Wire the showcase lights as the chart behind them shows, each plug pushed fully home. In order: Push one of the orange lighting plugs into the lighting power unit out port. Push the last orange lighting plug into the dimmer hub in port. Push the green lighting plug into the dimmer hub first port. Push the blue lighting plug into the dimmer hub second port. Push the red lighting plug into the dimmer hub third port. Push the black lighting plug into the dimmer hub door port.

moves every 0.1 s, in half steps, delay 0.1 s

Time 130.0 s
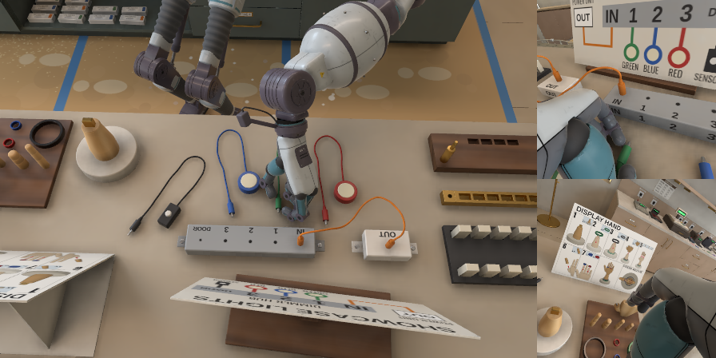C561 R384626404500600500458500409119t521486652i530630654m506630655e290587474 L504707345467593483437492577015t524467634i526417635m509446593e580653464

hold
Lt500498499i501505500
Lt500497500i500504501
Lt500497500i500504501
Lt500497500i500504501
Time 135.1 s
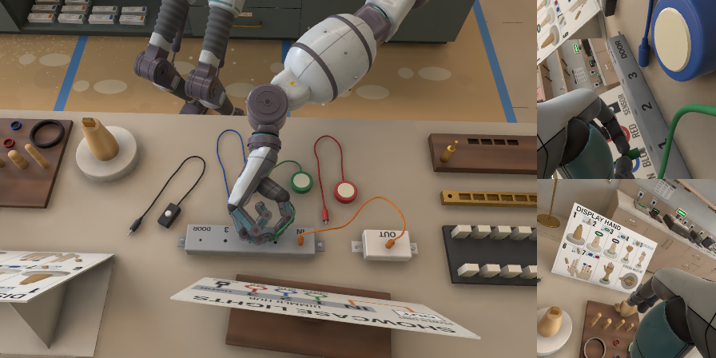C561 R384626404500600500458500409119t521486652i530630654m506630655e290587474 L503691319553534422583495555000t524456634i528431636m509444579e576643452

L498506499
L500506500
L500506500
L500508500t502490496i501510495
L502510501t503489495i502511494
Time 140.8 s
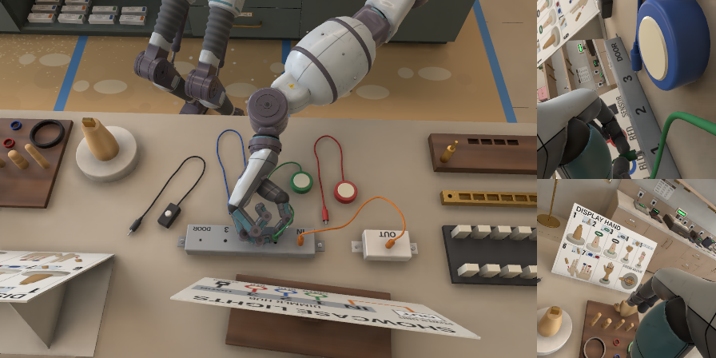C561 R384626404500600500458500409119t521486652i530630654m506630655e290587474 L502693320552533421584498555000t519455634i528431637m509444579e576644452

L503514502
hold
hold
L502508501
L501500498
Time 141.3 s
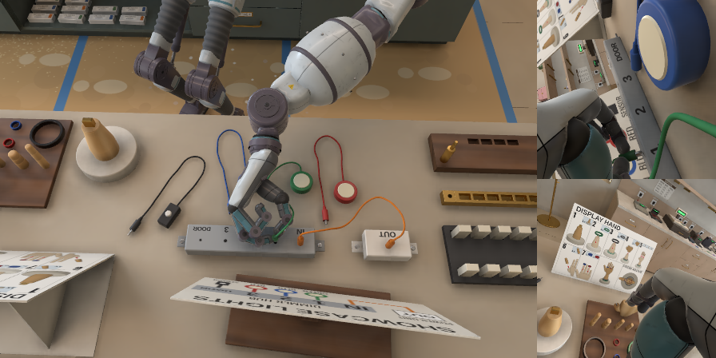C561 R384626404500600500458500409119t521486652i530630654m506630655e290587474 L502693320552533421584498555000t519455634i528431637m509444579e576644452

L501496498
L500494500
L500492500t505485493i502515491
L500494500t505489495i502512493m500500499
Lt504491495i499510494
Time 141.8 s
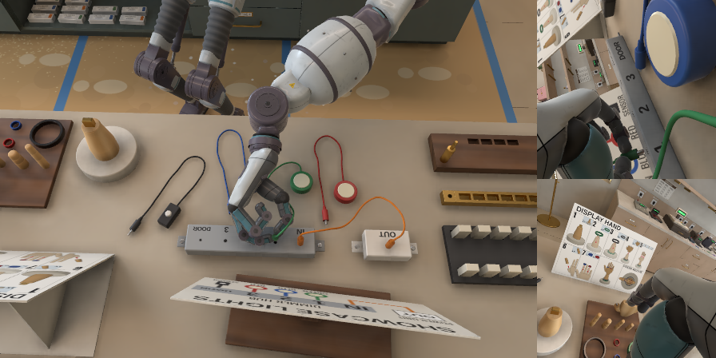C561 R384626404500600500458500409119t521486652i530630654m506630655e290587474 L502692319552534422584498555000t522456634i533432637m509444579e577644453

L500500500t503490495
hold
hold
hold
hold
hold
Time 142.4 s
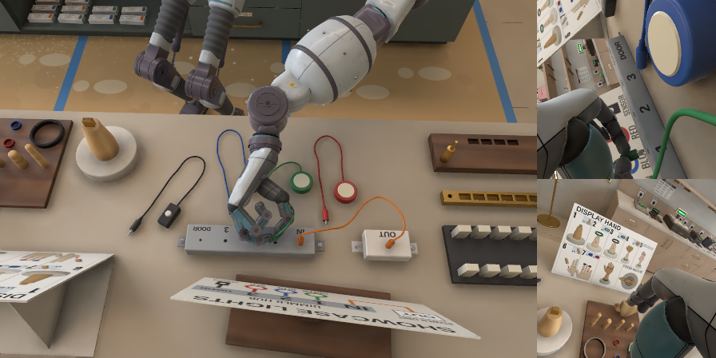C561 R384626404500600500458500409119t521486652i530630654m506630655e290587474 L502692319552534422584498555000t522456634i528432637m509444578e577644453

hold
L499500497495500497500
L499500497491500495500
L499502497493500496500
L498504499
L500504500
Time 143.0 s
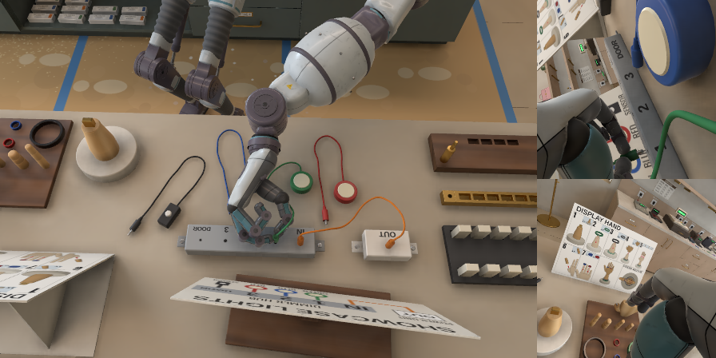C561 R384626404500600500458500409119t521486652i530630654m506630655e290587474 L502692319553529420584499555000t522456634i528432637m509444578e576644452

L501506503
L501508503
L499508502
L500508500
L500510500t504488494i502512493m500500501
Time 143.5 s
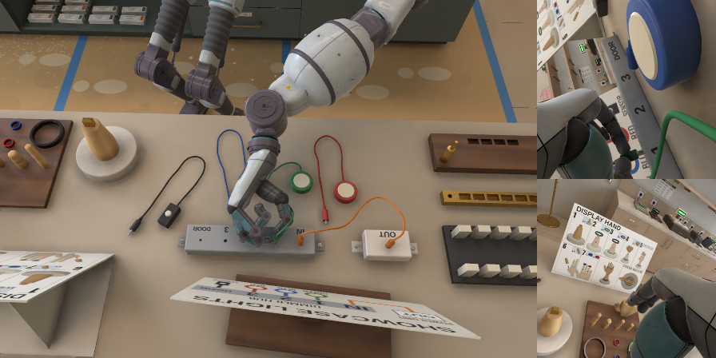C561 R384626404500600500458500409119t521486652i530630654m506630655e290587474 L502693319553529420584499555000t521456634i528432637m509444578e576644452

Lt504486493i502513492
Lt504485492i502515491
L502506501t505483491i503516490
Lt505481491i503518489
Lt505481490i503518488
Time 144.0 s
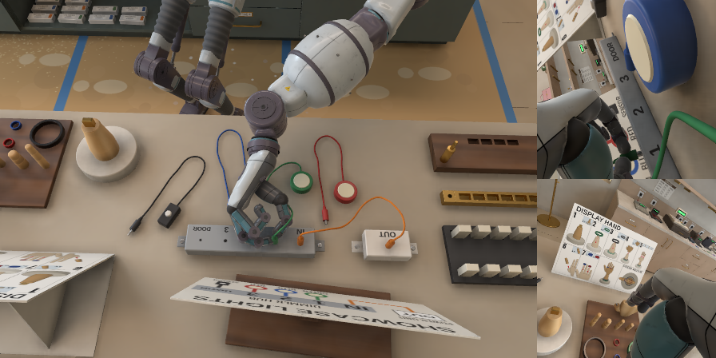C561 R384626404500600500458500409119t521486652i530630654m506630655e290587474 L502694319553529420584499555000t521456634i528432637m509444579e576643451

L502506501496500502500
L502508504493500505500
L502510504
L502512504
L500514500
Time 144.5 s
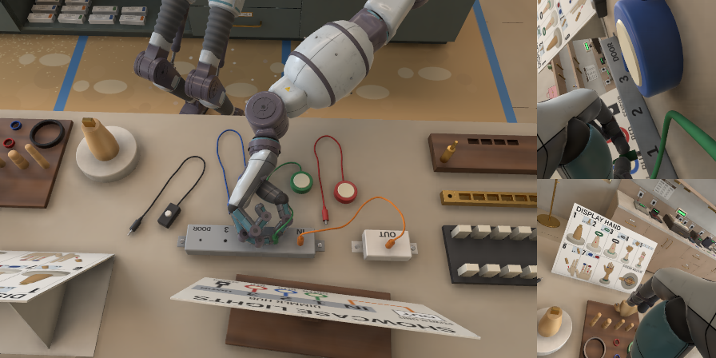C561 R384626404500600500458500409119t521486652i530630654m506630655e290587474 L502694320552527419584503555000t521456634i527431637m509444579e576644452

L500518496
L501518498
L502520501
hold
hold
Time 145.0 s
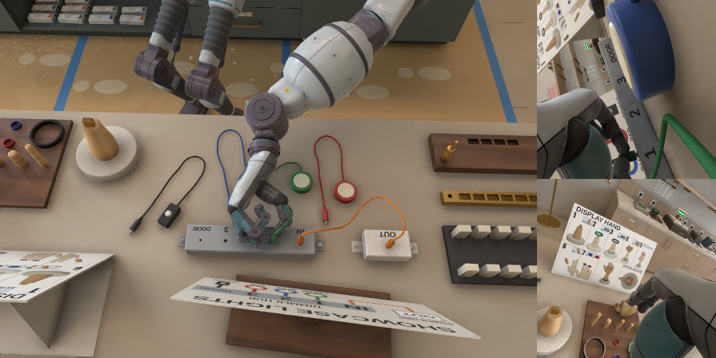C561 R384626404500600500458500409119t521486652i530630654m506630655e290587474 L502695319552527419584503555000t519455634i527431637m509444579e576644451

L502510501
hold
hold
L500506500t506488493i503512491m500501503
L500504500t505500498i500498496m500500507
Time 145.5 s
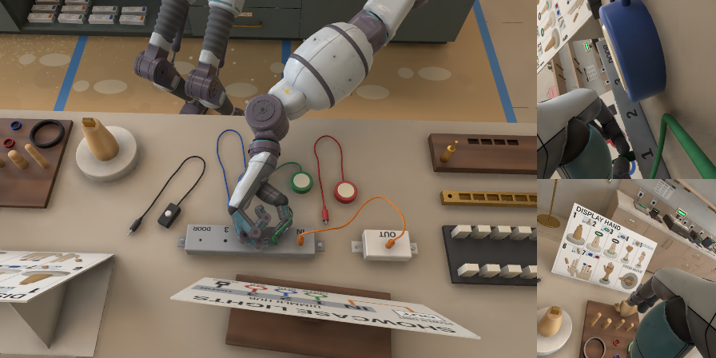C561 R384626404500600500458500409119t521486652i530630654m506630655e290587474 L502696319552527419584502555000t520456634i527431637m509444579e576644451

L500502500t504508501i499489498m500502512
Lt504510502i498487499
L500498500t502510502m500500506
L500496500t500504499i499496500m500500503
L500494500t500500499
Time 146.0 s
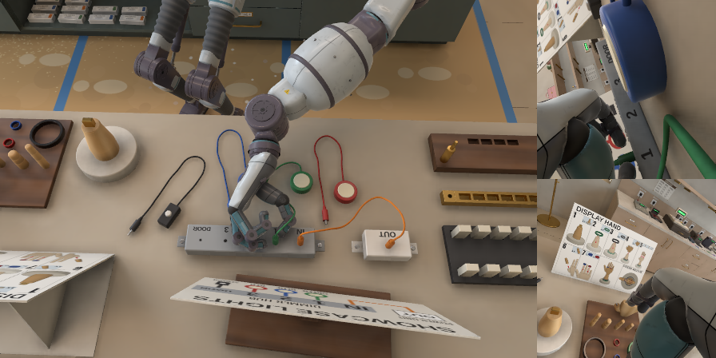C561 R384626404500600500458500409119t521486652i530630654m506630655e290587474 L502696319552527419584502555013t525466635i526418635m509445591e576644451

L500492500i500501500e503496499
L500490500e502494501
L500490500
hold
L500496500
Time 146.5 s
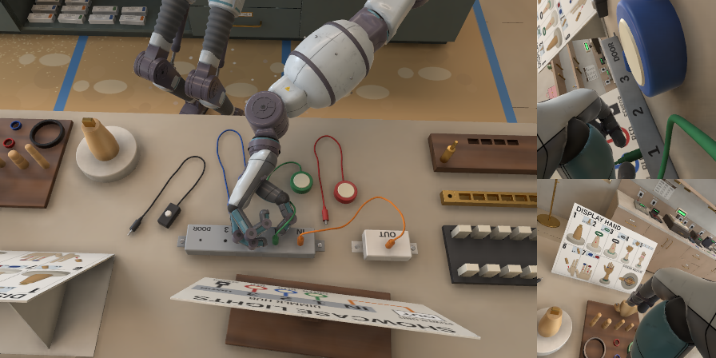C561 R384626404500600500458500409119t521486652i530630654m506630655e290587474 L502693319552527419584502555012t524465634i526419635m509446593e576643452

hold
hold
L488496521t500502500i500498500
L474492541505500503500t500505500i500495500
L470486548520500514500
L470480545535500523500
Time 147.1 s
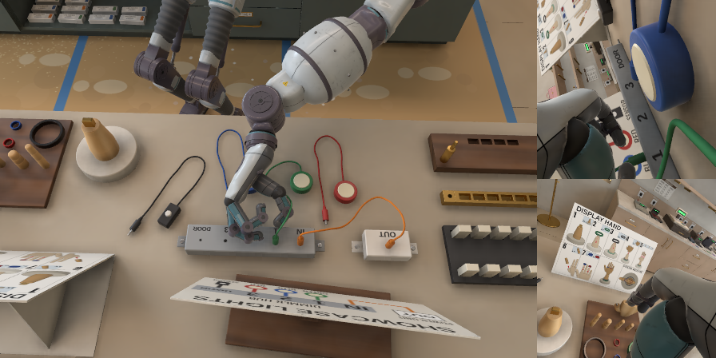C561 R384626404500600500458500409119t521486652i530630654m506630655e290587474 L500692324552529420584502555015t524466634i526417635m509446593e577644454

L475480536536490534500
L481482526528474544500
L484486516523462548500
L486488513520458546500
L487492511516456544500
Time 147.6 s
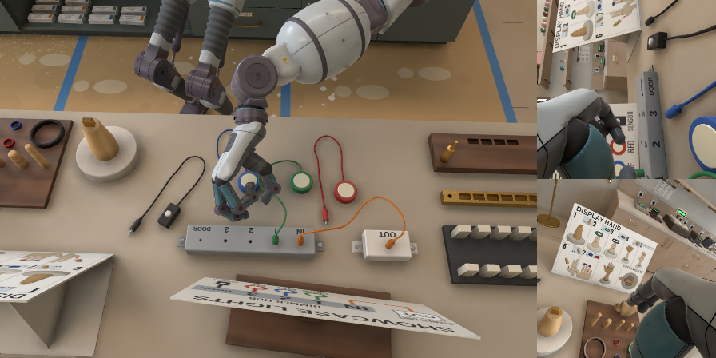C561 R384626404500600500458500409119t521486652i530630654m506630655e290587474 L493689333547565440571513569019t525470634i526414635m509446593e577644454

L487494511515454543500
L485496510512452544500
L483498509510452543500
L482500508508450539500
L481500510506450538500
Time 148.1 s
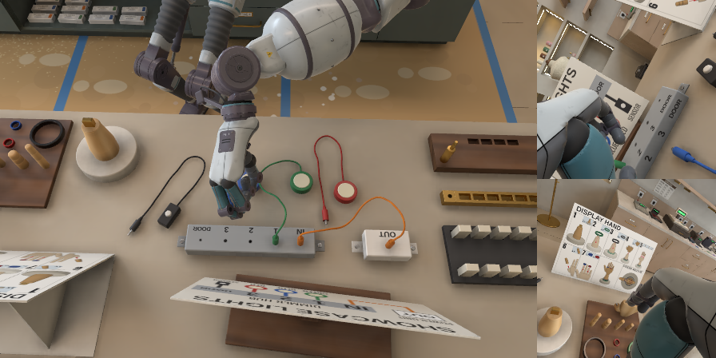C561 R384626404500600500458500409119t521486652i530630654m506630655e290587474 L489689338534588468528523593019t525470634i526414635m509446593e573638446

L480504511504448537500
L481506510502446536500
L481506510501446535500e479482465
L481508510499446534500e477486464
L481510510496444530500e474482462
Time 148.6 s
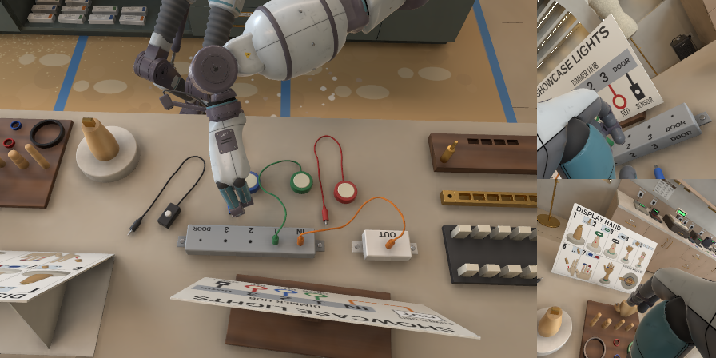C561 R384626404500600500458500409119t521486652i530630654m506630655e290587474 L483690341512598482472520594019t525470634i526414635m509446593e568632437

L479510509495444529500
L479512509493442528500
L479514509492442526500
L480518507491442523500
L480522507490442522500
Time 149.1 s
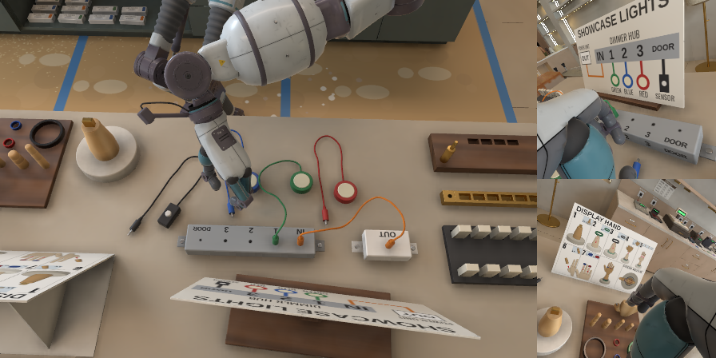C561 R384626404500600500458500409119t521486652i530630654m506630655e290587474 L477693343494597478424510564019t525470634i526414635m509446593e560627427

L484524507490448517500e462498457
L489524503490456513500e471504467
L495524501493470508500e477502475
L497522501497484505500e485502487
L497514501499492502500
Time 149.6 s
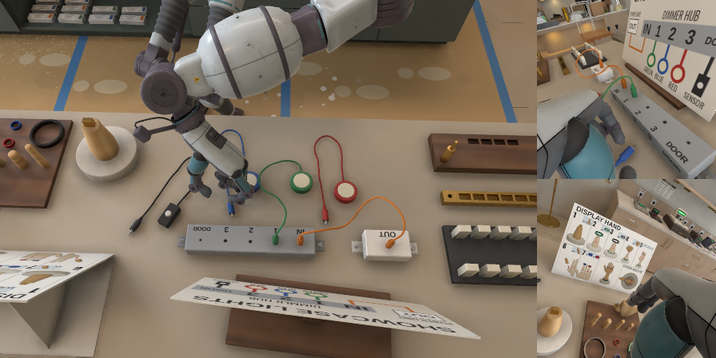C561 R384626404500600500458500409119t521486652i530630654m506630655e290586474 L474699344492594466403501525019t525470634i526414635m509446593e552626418

hold
hold
hold
L514508496
L527518493
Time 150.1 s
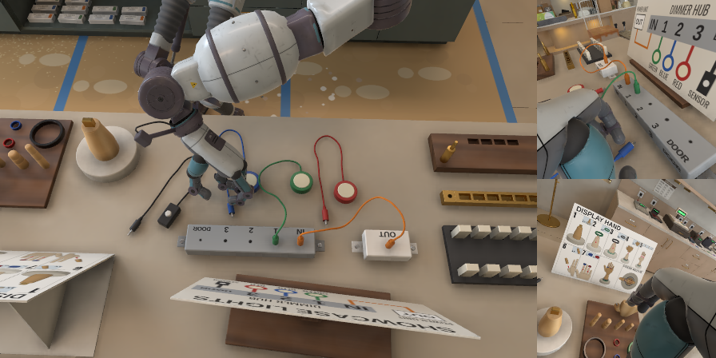C561 R384626404500600500458500409119t521486652i530630654m506630655e290587474 L474701344492593465402500522019t525470634i526414635m509446593e550626416

L530522492
L521520496
L508518498
L501518498
L500514500
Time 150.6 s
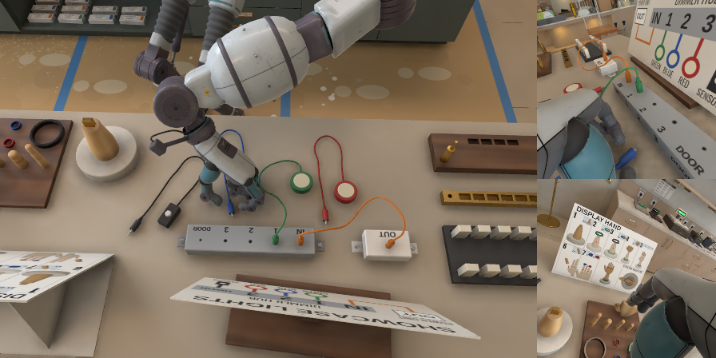C561 R384626404500600500458500409119t521486652i530630654m506630655e290587474 L479706343492593465402500522019t525470634i526414635m509446593e553628419

L500510500
hold
Lt499500500
Li499501500
hold
Lt499498500
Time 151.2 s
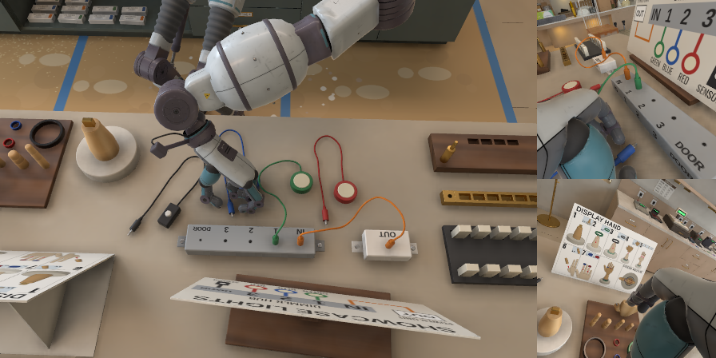C561 R384626404500600500458500409119t521486652i530630654m506630655e290587474 L479707343492593465402500522019t525469633i525415635m509446593e553628419

Lt500495500i501505500
hold
Li501505500
Li500505500
hold
L502504501t499498500i500505500
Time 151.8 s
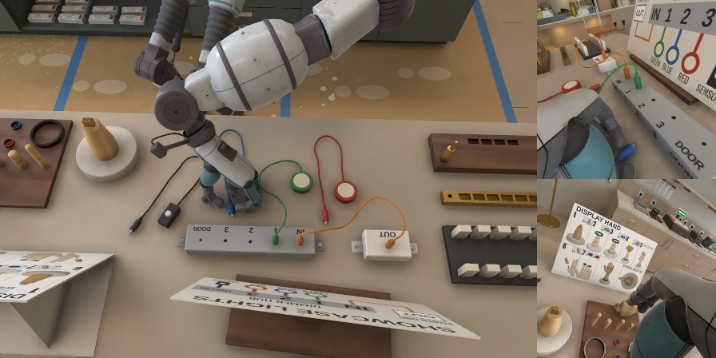C561 R384626404500600500458500409119t521486652i530630654m506630655e290587474 L479708343492593465402500522010t525465633i526422635m509446593e553628419

Lt499497500i500505500
Lt499497500
Lt499497500i500505500
Lt499497500i500505500
Lt500496501i501505500
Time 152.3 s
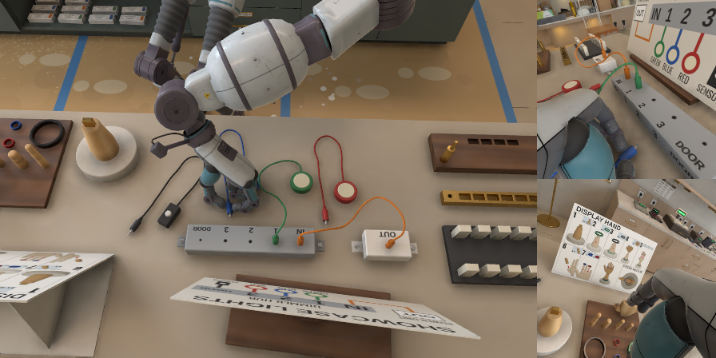C561 R384626404500600500458500409119t521486652i530630654m506630655e290587474 L479708343492593465402500522004t525462632i527428635m509446593e553628419

Lt500499500i500501499
Lt500495498i501504497m500500497
Lt501492496i502507495m500501496
Lt501492497i502508496m500500496
Lt501491498i501508497m500500496
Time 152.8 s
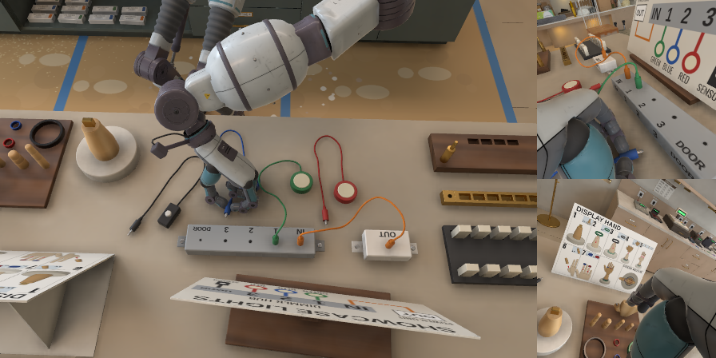C561 R384626404500600500458500409119t521486652i530630654m506630655e290587474 L479708343492593465402500522000t525458631i528432634m509446590e553628419

Lt501492498i501507497m500500496
Li501508496m500500496
Lt501492497i501508496m500500496
Lm500500496
L500502500t502490496i502510495m500500496
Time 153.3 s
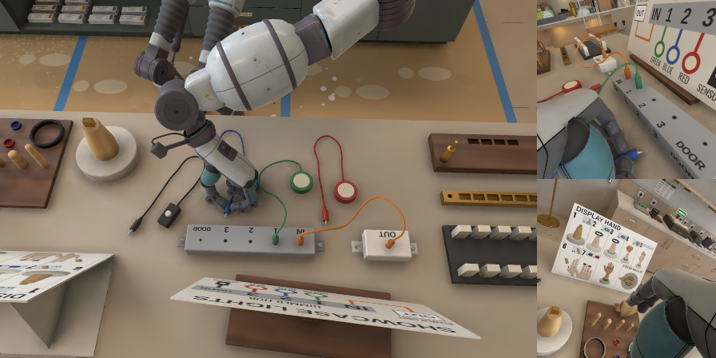C561 R384626404500600500458500409119t521486652i530630654m506630655e290587474 L479708343492593465402500522000t524458632i528432634m509446583e553628419

L500492500t502486494i503513493m500499497
L501480498500502500500m500499498
L502466497502510497500i501514493m500498498
L503456495504520493500t502490496i497510495
L506450490508536486500t502493497i497506497m500499498
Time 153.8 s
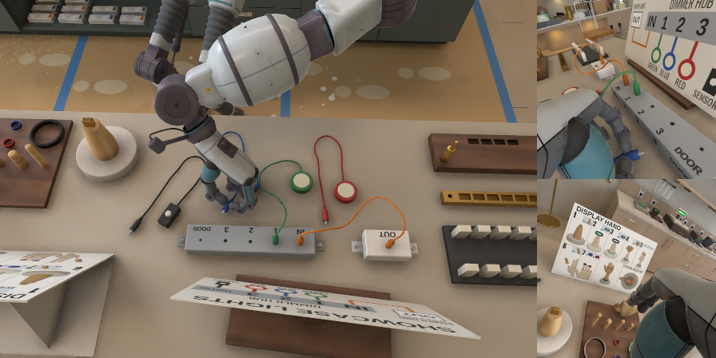C561 R384626404500600500458500409119t521486652i530630654m506630655e290587474 L479703343492594466404502527000t523458633i530433635m509444579e554627420

L509448484511550481500m500500499
L511452481511556476500
L511458481510558475500t503491496i502508495m500500501
L509464480509558473500t503489495i502510494
L509468480505556471500t503487494i502511493
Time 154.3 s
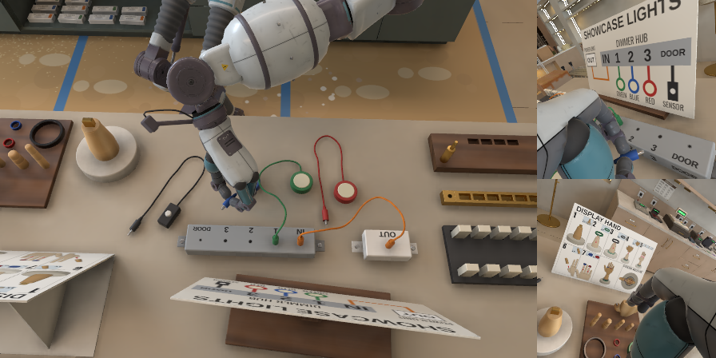C561 R384626404500600500458500409119t521486652i530630654m506630655e290587474 L482690339499598479428514568000t524458633i528432636m509444578e561627427

L510474478504556470500t502486494i502512493e522518526
L510478478503556467500t503484493i503514492
L510480478502554464500t503484492i503515491
L510482478500552463500
L509486477499550462500
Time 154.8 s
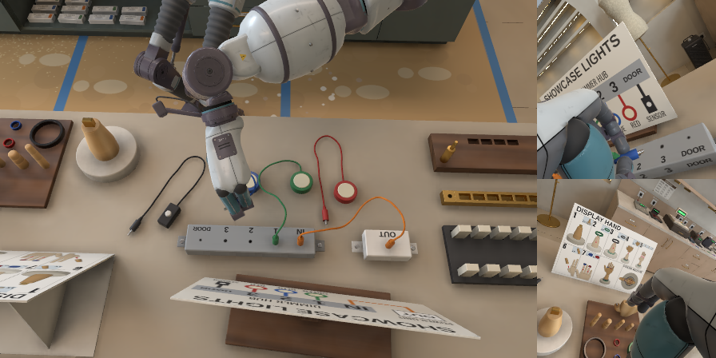C561 R384626404500600500458500409119t521486652i530630654m506630655e290587474 L485683333519596479478525594000t525457633i528432636m509444579e565629433

L509490477497550461500
L509494480493550459500
L509496480492548458500
L508500482491546456500
L507504481491544456500
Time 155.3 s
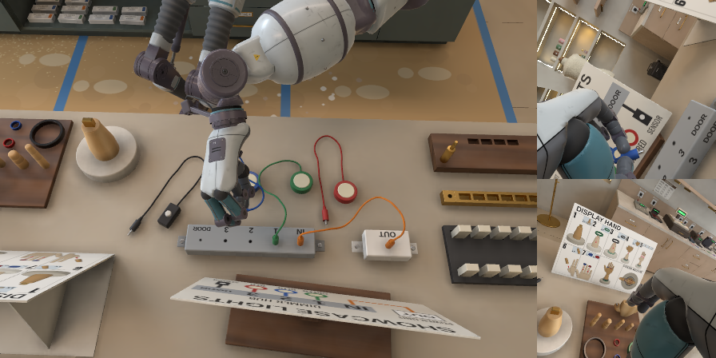C561 R384626404500600500458500409119t521486652i530630654m506630655e290587474 L488680326541582461532527591000t525457633i529432636m509444579e569632438

L506508482489542455500
L507512483486540453500
L506516485484540452500
L505520487483538453500t501483492i502517490
L505520491485530459500
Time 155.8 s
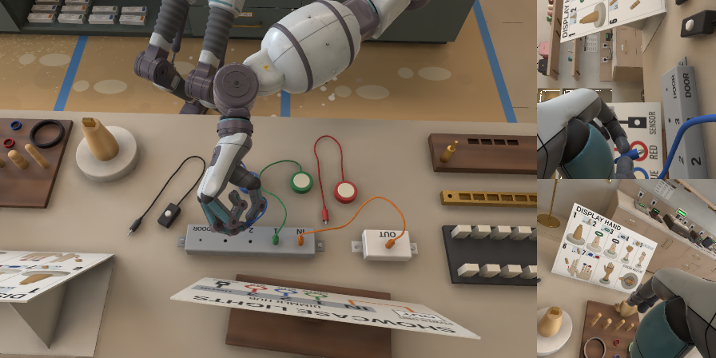C561 R384626404500600500458500409119t521486652i530630654m506630655e290587474 L490682321552554434572512568000t525457633i529432636m509444579e571636442

L503520495487522467500
L499518497491516479500t502484492i502516490
L500516500495510488500t501488495i501512493m500500499
L502510501t501491496i501509495
hold
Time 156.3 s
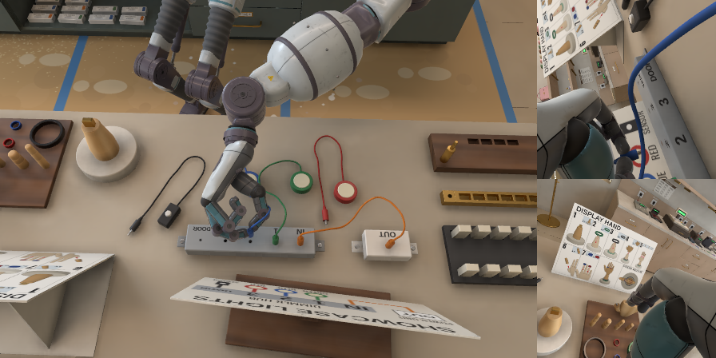C561 R384626404500600500458500409119t521486652i530630654m506630655e290587474 L491686319551536422584500554000t524457633i527432636m509444578e573639444

hold
L500500500500500500500m500500501
hold
L498510499496500502500
L497522501493500505500
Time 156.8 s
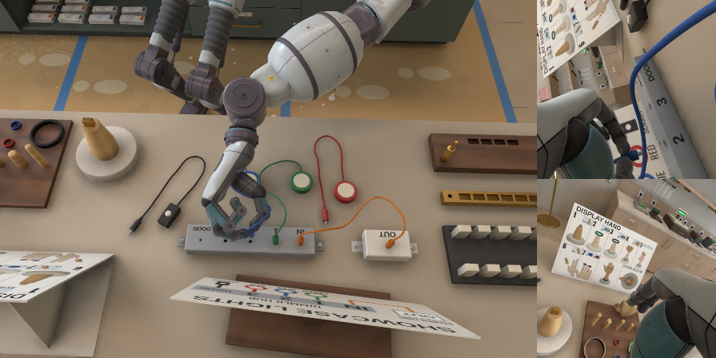C561 R384626404500600500458500409119t521486652i530630654m506630655e290587474 L491686319551536422584500554000t524457633i528432636m509444578e573639445

L497526501
L497524501496500502500
L497516501t501489495i501511494
L499510502t501491496i501509495
L500506500
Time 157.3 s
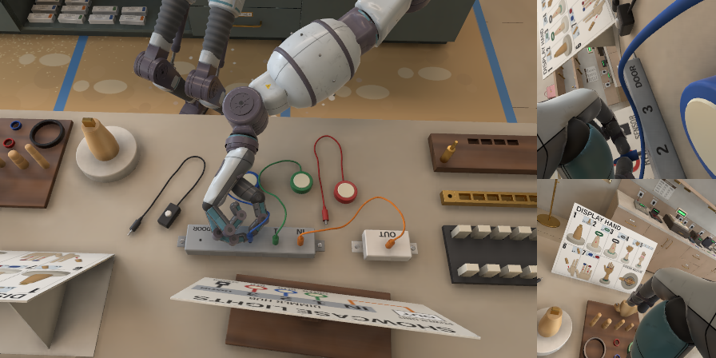C561 R384626404500600500458500409119t521486652i530630654m506630655e290587474 L490692319550534420584505554000t523457633i527432636m509444579e572639443

L500508500
L500508500
L500506500
L500508500t502490496i502510494
L500508500t502488495i502512493
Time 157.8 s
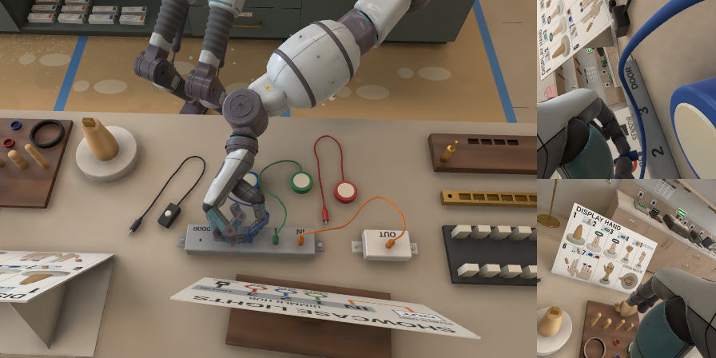C561 R384626404500600500458500409119t521486652i530630654m506630655e290587474 L490693319550534420584505554000t523457633i528432637m509444579e572638443

L503508499t503487494i502513492
Lt503485493i502515491
Lt503484492i500516490
Lt504482491i500518488
L500502500
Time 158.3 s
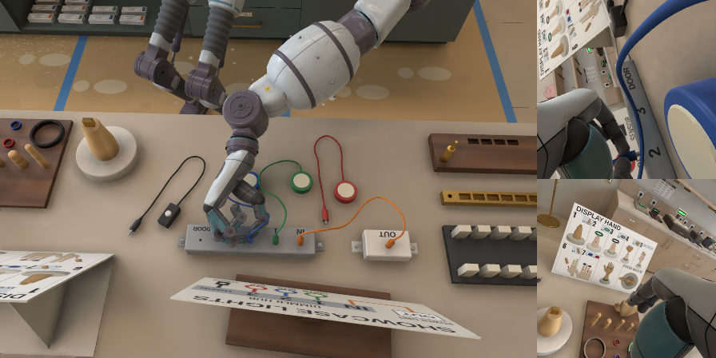C561 R384626404500600500458500409119t521486652i530630654m506630655e290587474 L490694319550534420584505554000t522457633i528432637m509444579e572638443

hold
hold
L500506500497500501500
L500508500495500501500
L500510500
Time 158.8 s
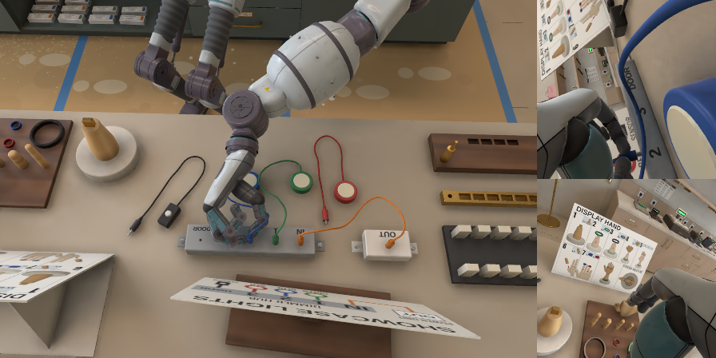C561 R384626404500600500458500409119t521486652i530630654m506630655e290587474 L490694319550533420584506554000t522457633i528432637m509444579e572638442

L500512500
L501514498
L502516497
L501518498
L501522498
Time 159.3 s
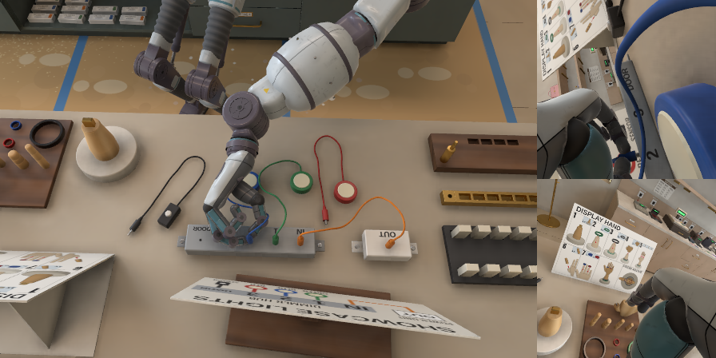C561 R384626405500600500458500409119t521486652i530630654m506630655e290587474 L490695319550532419584507554000t521456633i528432637m509444579e571638442

hold
hold
hold
L503512499500500500500
L502510501
hold
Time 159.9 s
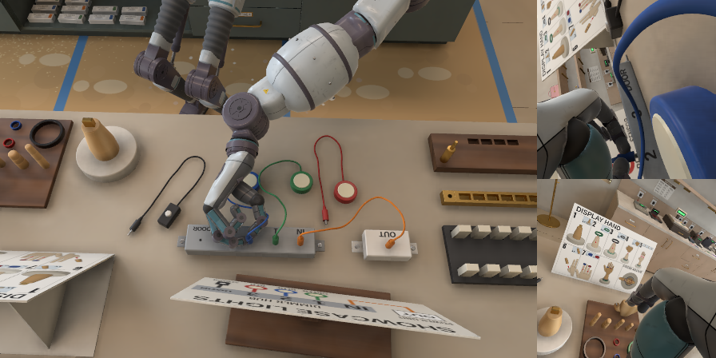C561 R384626405500600500458500409119t521486652i530630654m506630655e290587474 L490695319550532419584507554000t519456633i528432637m509444579e571638442

L502514501
L501516498
L499518497
L501520498
L503522499
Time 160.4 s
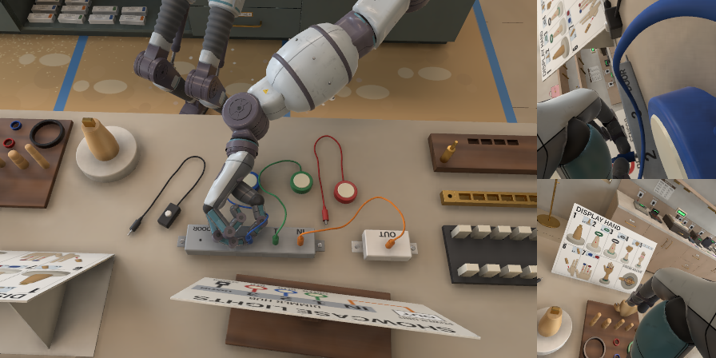C561 R384626405500600500458500409119t521486652i530630654m506630655e290587474 L490695319550532419584507554000t519456633i528432637m509444579e571638441

hold
hold
hold
L501512498t508485493i502516490m500501501
L501506498t507494497i501505494m500501506
L501502498t505505500i499492498m500500507
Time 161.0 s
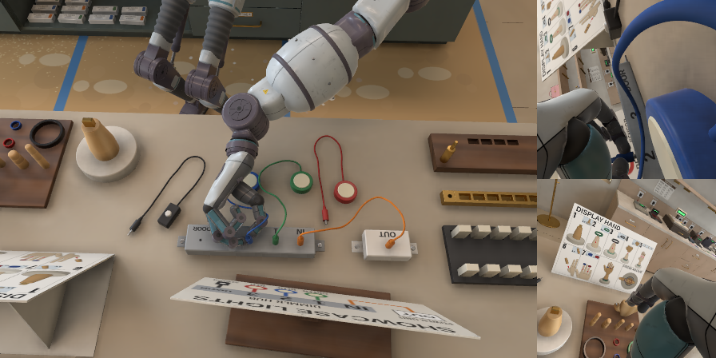C561 R384626405500600500458500409119t521486652i530630654m506630655e290587474 L490696319550532419584507554000t518456633i528432637m509444579e571638441

L501502498t504509501i498487499m500502510
L498500499498500499500t504509501i498486500m500501509
Lt503508501i498493500
L500494500t502504500
L500490500t500500499i499501500
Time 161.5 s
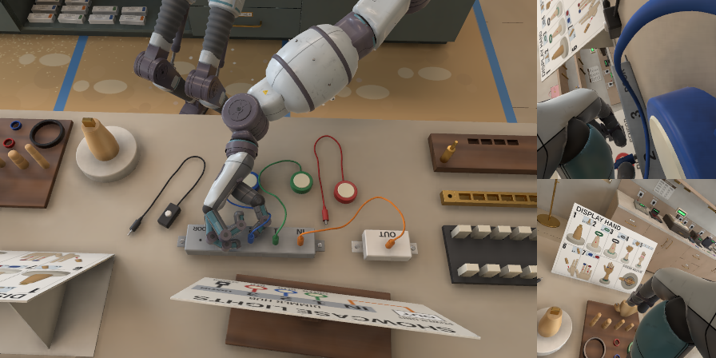C561 R384626404500600500458500409119t521486652i530630654m506630655e290587474 L489695319550531419584507554013t525466634i526418635m509446592e571638441

L500488500i500501500
L502490501t499498500
hold
L500498500
hold
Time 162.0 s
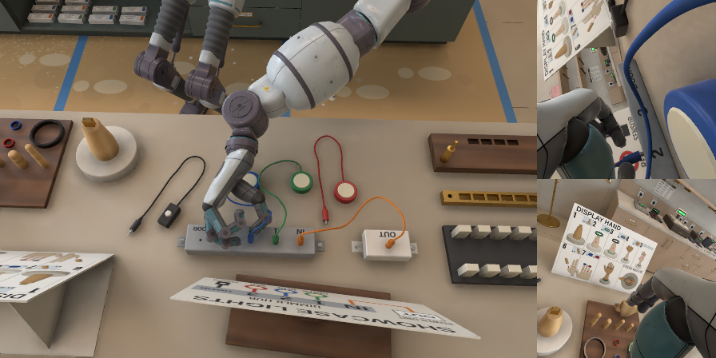C561 R384626404500600500458500409119t521486652i530630654m506630655e290587474 L490693319550532419584507554012t524465633i526419635m509446593e572638442

hold
L503498499i500501500
L507494500t500496500i501505500
L510492499
L507494500i500505500
Lt500498500i500505500
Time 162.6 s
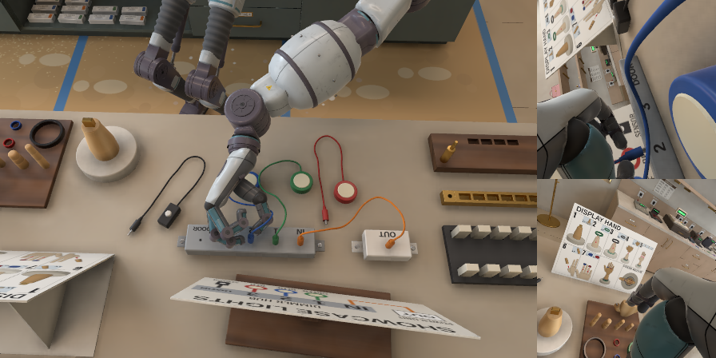C561 R384626404500600500458500409119t521486652i530630654m506630655e290587474 L491692319550531419584507554007t524462633i527423635m509446593e572639444

L501500498i500505500
Lt500497500i501505500
L500500500t500496500i501505500
Lt500496500i501505500
Lt500496500i499500500
